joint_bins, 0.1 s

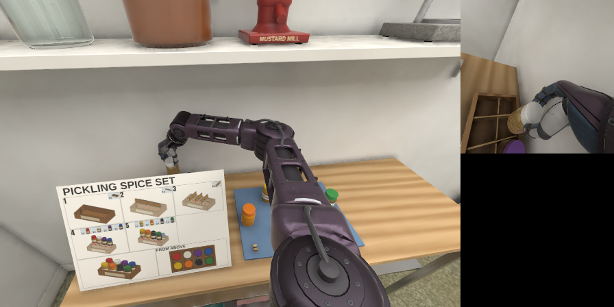R joints 82 58 -83 83 73 -54 22, 601 -307 170, 0 0 -100, 99 11 0, 35, tips 13 14 104, 20 62 105, 5 62 105, -8 36 48, -18 35 43. Torso joints 649. Base. Head -50 38. Camera 107 -69 602, 50 -60 -62, -76 -64 0

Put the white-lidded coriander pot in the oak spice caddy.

126 128 128 127 127 130 128 65 127 128 128 128 128 128 128 128 129 128 128 128 128 128 128 128 128 128 128 128 128
